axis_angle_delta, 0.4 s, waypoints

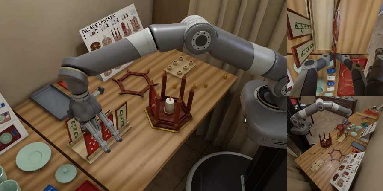R 742 208 167, -8 4 -100, -86 50 9, 1, tips 0 -15 176, 30 121 160, 0 10 178, -30 121 161. Base. Camera 457 806 969, 10 -71 -69, -99 -16 2

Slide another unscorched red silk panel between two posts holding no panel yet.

position: -0.1 0.0 4.5; rotation: 0.03 -0.02 -1.00 1.0; gripper: 0.0; thumb: 0.0 0.7 -0.3; index: 0.0 -1.2 0.9; middle: 0.0 -1.1 -0.5; ring: 0.0 -1.2 0.9
